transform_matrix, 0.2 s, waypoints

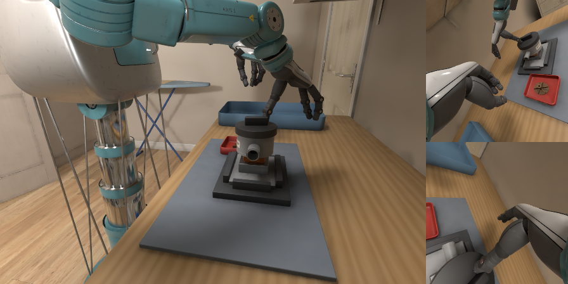R 543 -56 152, 0 0 -100, 84 54 0, 96, tips 20 -19 120, 21 108 123, 4 112 122. L 425 165 210, 9 -7 -99, -79 61 -11, 15, tips 16 -32 124, 21 -62 125, 4 -62 125. Base. Camera 488 -628 298, -22 91 -35, 97 23 -2
right matrix: -0.539 0.843 -0.001 0.543 0.842 0.539 -0.004 -0.056 -0.003 -0.003 -1.000 0.152; gripper: 0.096; thumb: 0.020 -0.019 0.120; index: 0.021 0.108 0.123; middle: 0.004 0.112 0.122
left matrix: -0.612 -0.785 0.091 0.425 -0.791 0.608 -0.068 0.165 -0.002 -0.114 -0.993 0.210; gripper: 0.015; thumb: 0.016 -0.032 0.124; index: 0.021 -0.062 0.125; middle: 0.004 -0.062 0.125
base: 0.000 0.000 0.000

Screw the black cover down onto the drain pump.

right matrix: -0.720 0.694 0.002 0.509 0.694 0.720 -0.005 -0.084 -0.004 -0.002 -1.000 0.152; thumb: 0.014 -0.017 0.120; index: 0.022 0.112 0.121
left matrix: -0.612 -0.785 0.091 0.424 -0.791 0.608 -0.068 0.165 -0.002 -0.114 -0.994 0.209; gripper: 0.016; thumb: 0.015 -0.032 0.124; index: 0.022 -0.062 0.125; middle: 0.004 -0.063 0.125
base: -0.001 0.000 0.000
